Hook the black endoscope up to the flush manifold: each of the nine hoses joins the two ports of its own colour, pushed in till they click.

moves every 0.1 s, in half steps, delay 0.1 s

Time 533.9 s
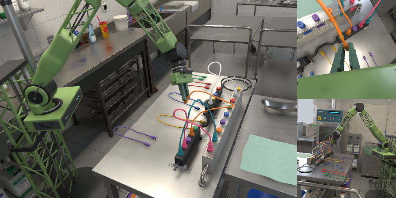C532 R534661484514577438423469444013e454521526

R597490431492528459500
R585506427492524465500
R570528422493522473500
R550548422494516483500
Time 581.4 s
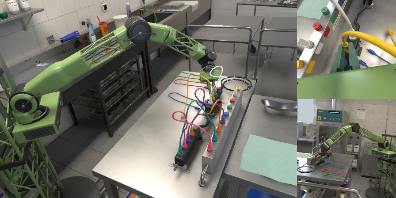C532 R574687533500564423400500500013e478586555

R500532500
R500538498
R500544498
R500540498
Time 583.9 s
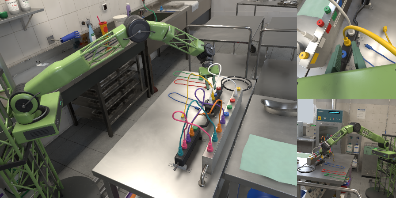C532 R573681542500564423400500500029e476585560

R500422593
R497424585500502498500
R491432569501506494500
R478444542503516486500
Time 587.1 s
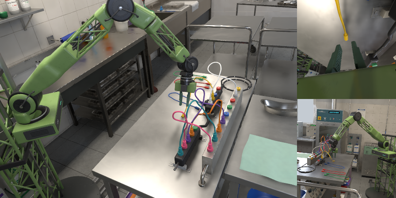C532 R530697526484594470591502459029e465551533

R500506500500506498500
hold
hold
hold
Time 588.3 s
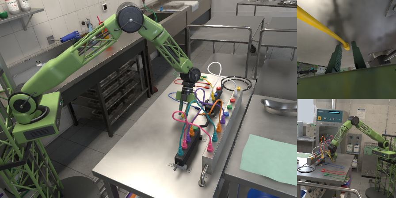C532 R528711522475587459586500448029e473565536

hold
R500498500500500500472
hold
hold
hold
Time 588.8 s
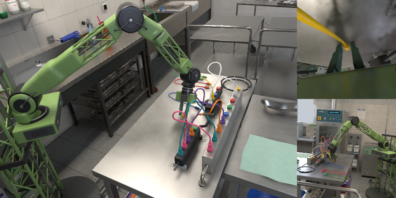C532 R528711521475587459586500448019e473565536

hold
hold
hold
hold
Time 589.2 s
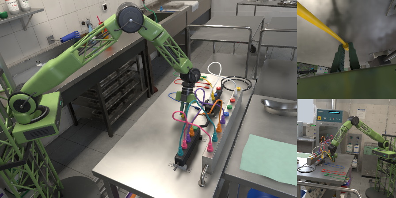C532 R528711521475587459586500448014e473565536

R502492502
R502480504502500498500
R509464511509504493500
R516452520519508488500
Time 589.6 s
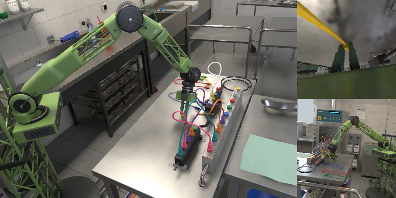C532 R528709522475588459586500448013e472564536

R528446539534516476500
R540444556547524467500
R547448563550530461500
R549456565546530459500
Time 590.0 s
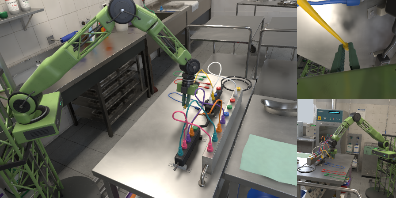C532 R534698530487598482579499439013e465551531

R549458563540530458500
R548456559532532458500
R546458556526532461500
R541464550521528466500
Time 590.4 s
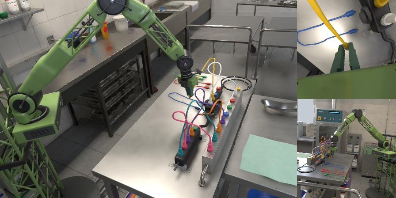C532 R544689543517598510562498422013e458540527

R534470541513522472500
R530474535510520477500
R528474535508520477500
R530472535506522477500
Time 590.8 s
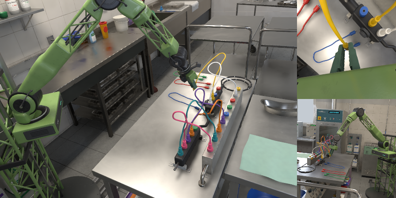C532 R552682552540590516547495412013e454536531

R532470537501526476500
R539466542499530474500
R546456552497538468500
R552452553492544467500
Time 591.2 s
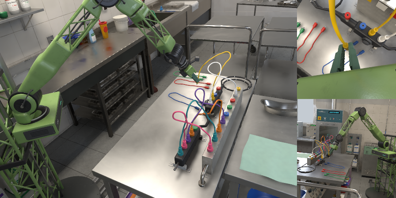C532 R559675560558581509528491404013e451535539

R555452545491548469500
R559458528491550473500
R571462505493556475500
R581468482496560478500
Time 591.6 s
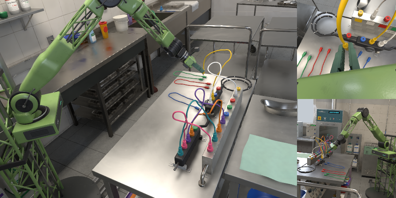C532 R571665569572567482491483402013e450539555

R588474461500562482500
R591480446503562486500
R585486443507558489500
R579494446511554491500
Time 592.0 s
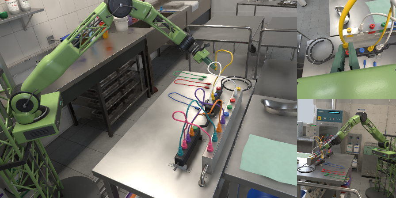C532 R589659562564558450446487417012e460555561

R572506442513548493500
R568526439514540495500
R560542437512530497500
R546552443508520497500
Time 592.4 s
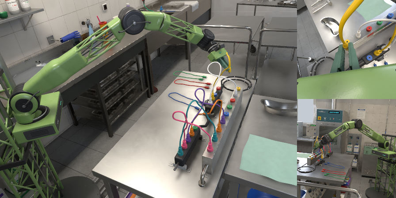C532 R604661549545561435420496441013e474578558

R531552454504512498500
R521546470502506498500
R512532483
R505518491
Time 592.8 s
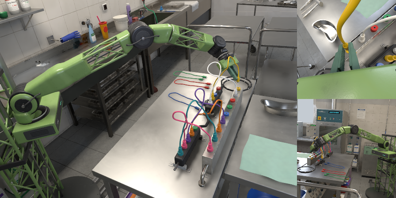C532 R612672539538564433413500450013e482594554

R502508496
hold
hold
hold
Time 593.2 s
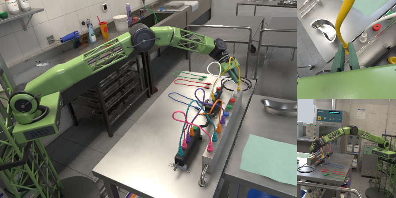C532 R613674538539564433414500450013e482596553

R498506502
R498514504
R500516504
R500514502
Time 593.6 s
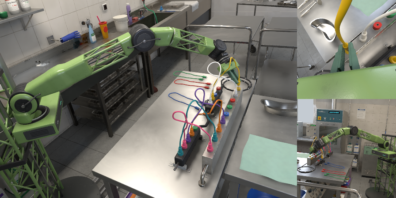C532 R612676538539564433414500450013e482597553

R500518500
R500522500
R500526500
R500530500
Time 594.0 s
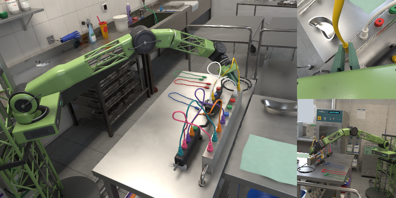C532 R612680539539563433414500450012e483599554

R500542500
R500548500
R500546498
hold
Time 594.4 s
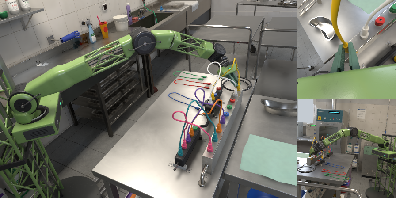C532 R612681539540562432414501450013e483601554

hold
R500524498
R498504498
R498500498
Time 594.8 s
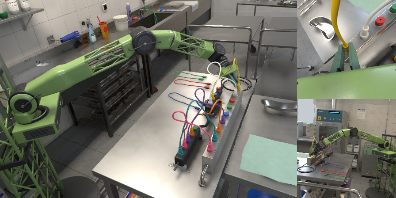C532 R612681539540561432414500450013e483601554

hold
hold
R498500498500502502515
hold
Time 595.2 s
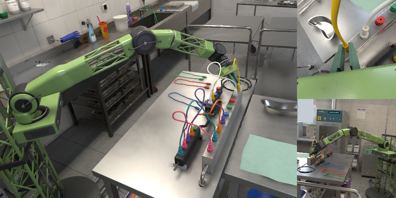C532 R612681539539563433414500450014e483600554

R500498500502500502500
R500498500
R500498500500500500500
R497494506
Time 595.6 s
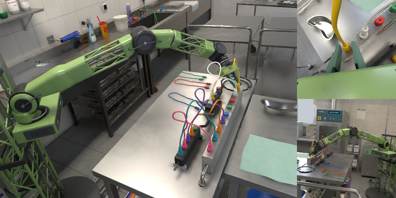C532 R612681538538564433413500450029e483600553

R492488515
R485478526496494500500
R480474536490488501500
R476478543480474504500
